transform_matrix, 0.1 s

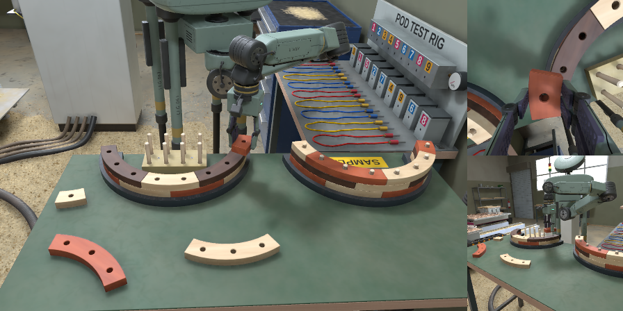R 531 -85 111, 1 0 -100, -72 -69 -1, 45. Base. Camera 1244 -490 636, -72 38 -58, 44 90 4
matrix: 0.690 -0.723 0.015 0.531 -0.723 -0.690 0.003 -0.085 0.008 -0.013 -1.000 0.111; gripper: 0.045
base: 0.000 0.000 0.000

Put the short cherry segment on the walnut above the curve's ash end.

matrix: 0.721 -0.693 0.003 0.490 -0.693 -0.721 0.001 -0.076 0.001 -0.003 -1.000 0.102; gripper: 0.036
